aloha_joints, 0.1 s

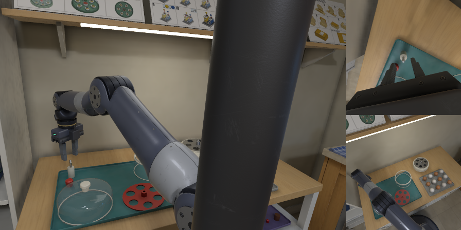R joints -6 71 28 0 80 -20, 721 66 104, 0 0 -100, 43 -90 0, 42. Torso joints 572. Base. Camera -133 281 540, 72 -63 -29, -64 -77 7
[-0.099, 1.244, 0.488, 0.000, 1.404, -0.347, 0.38, 0.572, 0.000, 0.000, 0.000]

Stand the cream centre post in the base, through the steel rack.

[-0.099, 1.248, 0.489, -0.001, 1.401, -0.356, 0.38, 0.572, 0.000, 0.000, 0.000]
